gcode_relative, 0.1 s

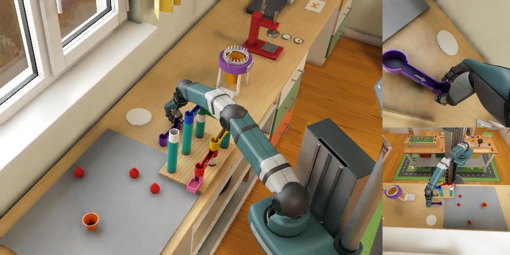R 70 -729 40, -22 20 -96, 30 -92 -26, 35, tips 15 18 125, 21 69 126, 4 67 126. Base. Camera 854 676 1573, -37 -61 -70, -88 48 5

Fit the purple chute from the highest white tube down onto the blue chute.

G91 G1 X0.0 Y0.0 Z0.0 A0.0 B0.0 C0.0 S19.6
M100 (thumb) 1.0 8.0 -1.9
M100 (index) 0.0 -5.0 -1.8
M100 (middle) 0.0 -2.9 -1.7
